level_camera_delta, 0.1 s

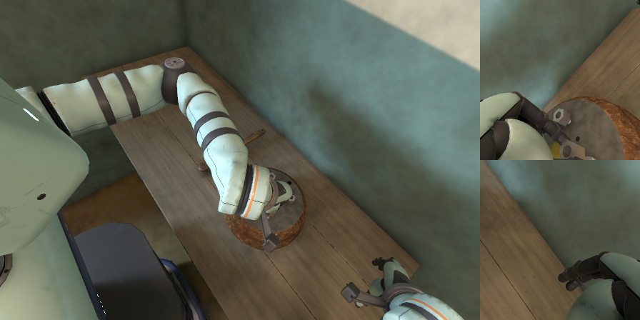R 308 500 67, 0 100 0, 67 0 74, 81, tips 13 -8 104, 18 86 105, 3 86 106. L 116 478 207, -1 100 -1, -79 -1 -61, 7, tips 13 -25 104, 13 -52 105, 6 -37 55. Base. Camera 632, 8 82 57, 100 -10 0

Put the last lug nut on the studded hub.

R500500500t501500500i500500500m500499500 L499511501500500500493t500497499i500503499m500500500 B500500500
